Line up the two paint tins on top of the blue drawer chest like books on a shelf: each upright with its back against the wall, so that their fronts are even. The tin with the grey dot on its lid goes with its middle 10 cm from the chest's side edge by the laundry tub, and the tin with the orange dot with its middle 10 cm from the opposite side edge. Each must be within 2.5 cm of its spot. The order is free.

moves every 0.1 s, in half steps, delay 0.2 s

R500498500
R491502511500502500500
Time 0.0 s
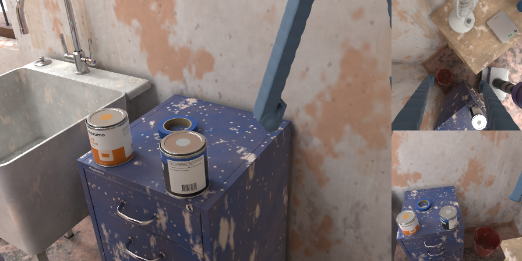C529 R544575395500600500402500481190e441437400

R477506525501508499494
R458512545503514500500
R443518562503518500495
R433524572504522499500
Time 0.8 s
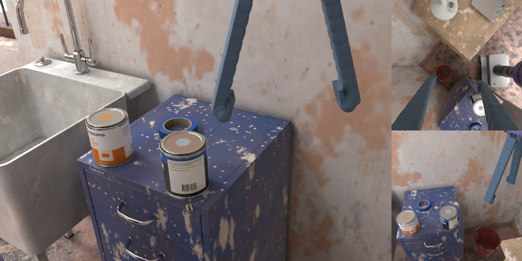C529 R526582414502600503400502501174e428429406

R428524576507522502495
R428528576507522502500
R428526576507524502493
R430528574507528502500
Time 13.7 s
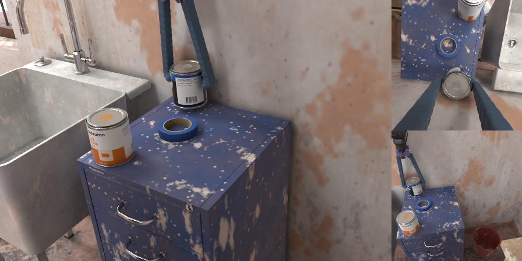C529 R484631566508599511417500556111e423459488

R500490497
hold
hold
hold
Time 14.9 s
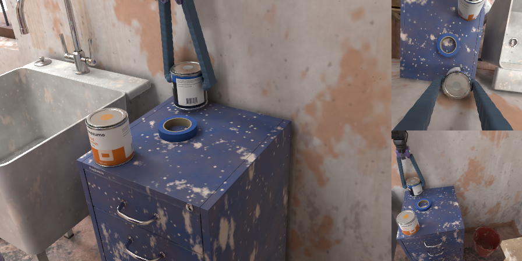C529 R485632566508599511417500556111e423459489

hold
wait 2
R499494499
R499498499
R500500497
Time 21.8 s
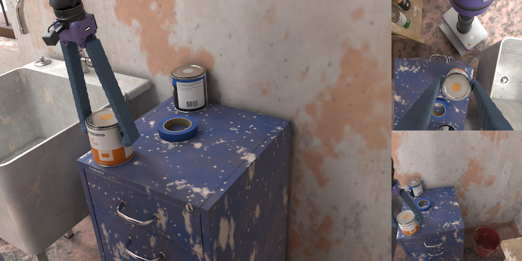C529 R432636499508599512417500555111e401428459

R500496500
R500486500
R500474500
R501456499
R501446499
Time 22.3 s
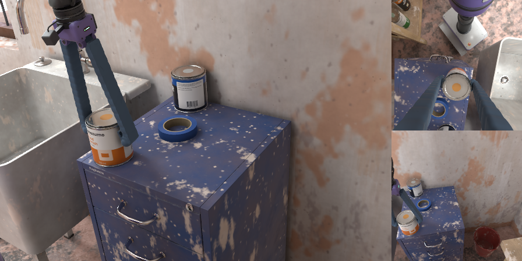C529 R432635499507599511417500555111e401428459

R501444499
R500458500
R499476499
hold
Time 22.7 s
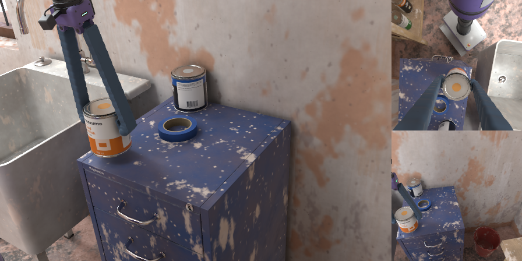C529 R433626499507599511417500555111e395423452

hold
hold
R517492506
R536492512
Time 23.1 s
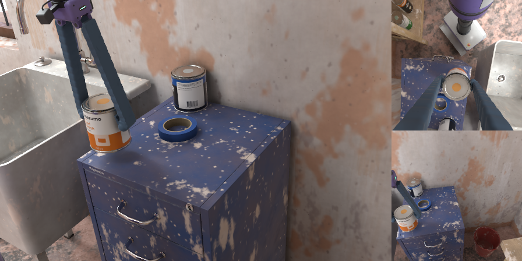C529 R432624498508599511417500556111e394422450

R560492517
R577492524
R590492525
R597492530
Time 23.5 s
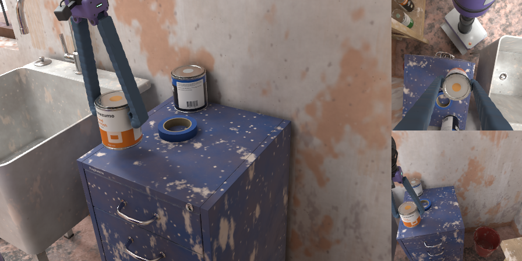C529 R442624502506599511417499555111e398424451

R600492530
R601492531
R600492530
R600492530
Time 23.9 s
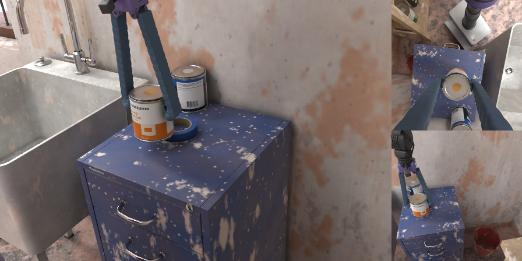C529 R463624509506599511417499555111e410430455

R600492530
R601492531
R599492533
R598492531
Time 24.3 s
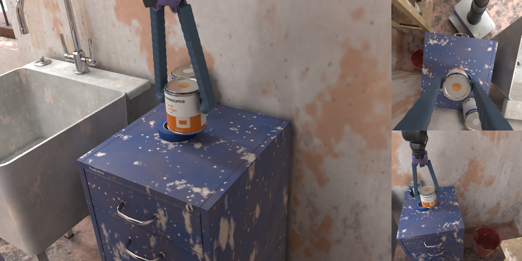C529 R485624515506599510417499555111e421438458

R592496531
R583498529
R570502528
R559504524
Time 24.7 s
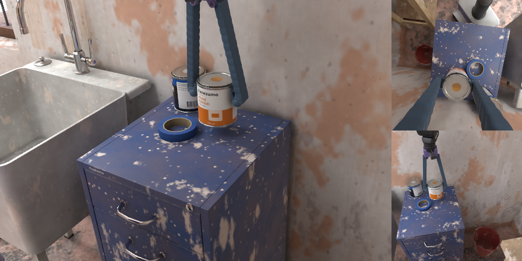C529 R506625523506599510417499555111e433448462

R552508526
R549510526
R547514527501500499500
R544516530
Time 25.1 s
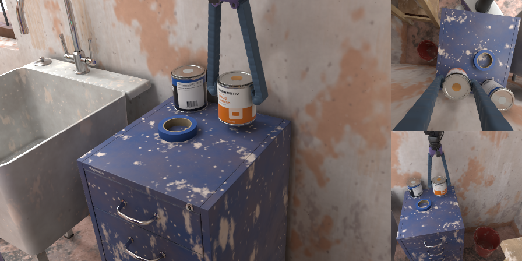C529 R519628529507599511417500556111e441457466

R533514524
R524508516
R513498507
hold
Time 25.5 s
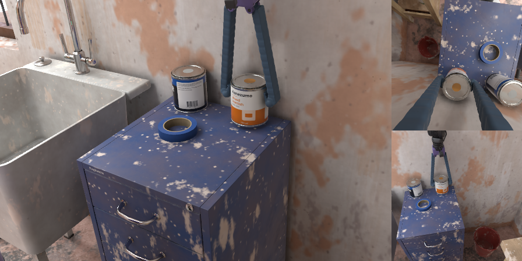C529 R528634534506599511417499556111e448467470

hold
R500494500
R499500499
R497504497
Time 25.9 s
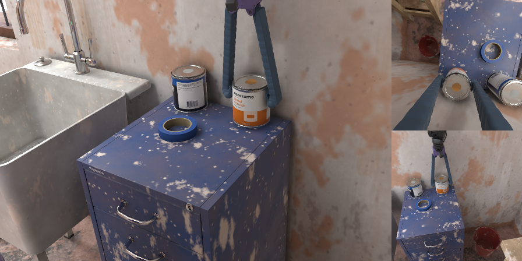C529 R529634535507599512417500556111e448468471

R497502497
R497502497
hold
hold
